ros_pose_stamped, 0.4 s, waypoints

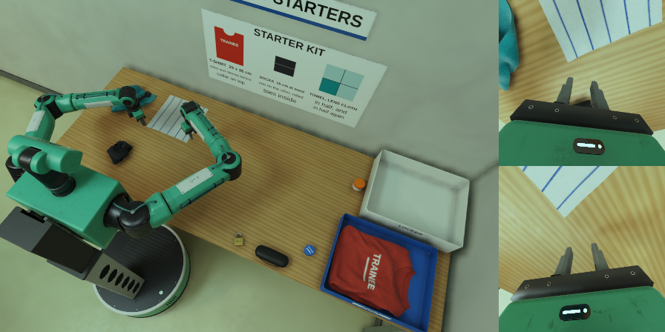R 636 -141 930, 1 2 -100, 85 -52 0, 37. L 597 153 937, 6 -1 -100, -55 -83 -2, 35. Base. Camera -120 -740 2303, 45 17 -88, 40 -92 3
right_pose: {position: {x: 0.6362, y: -0.1414, z: 0.9298}, orientation: {x: -0.872, y: -0.489, z: -0.006, w: 0.005}}
right_gripper: {position: 0.0372}
left_pose: {position: {x: 0.5969, y: 0.1531, z: 0.9365}, orientation: {x: -0.957, y: 0.289, z: -0.032, w: 0.002}}
left_gripper: {position: 0.0350}
base: {forward: 0.0000, left: 0.0000, turn_left: 0.000}

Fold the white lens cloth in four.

right_pose: {position: {x: 0.6342, y: -0.1020, z: 0.9161}, orientation: {x: -0.805, y: -0.594, z: -0.007, w: 0.003}}
left_pose: {position: {x: 0.6107, y: 0.1592, z: 0.9184}, orientation: {x: -0.869, y: 0.495, z: -0.017, w: 0.000}}
